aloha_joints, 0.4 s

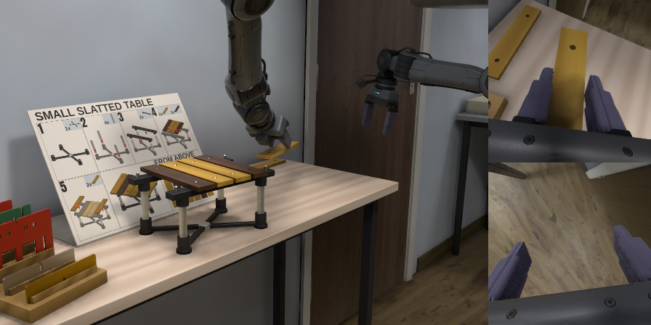R joints -11 -4 -2 112 15 -94 90, 395 -223 111, 14 8 -99, 96 -25 11, 94. L joints 40 66 -91 101 -6 15 -138, 397 205 119, 31 -76 -57, -92 -38 0, 38. Torso joints 574. Base. Camera -634 1214 415, 74 -63 -24, -65 -76 0
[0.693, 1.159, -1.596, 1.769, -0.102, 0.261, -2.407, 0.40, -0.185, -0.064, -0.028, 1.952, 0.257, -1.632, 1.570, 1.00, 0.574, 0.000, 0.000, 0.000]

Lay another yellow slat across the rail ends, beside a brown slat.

[0.565, 1.430, -1.573, 1.918, 0.121, 0.242, -2.294, 0.00, -0.185, -0.062, -0.029, 1.951, 0.257, -1.632, 1.571, 1.00, 0.574, 0.000, 0.000, 0.000]
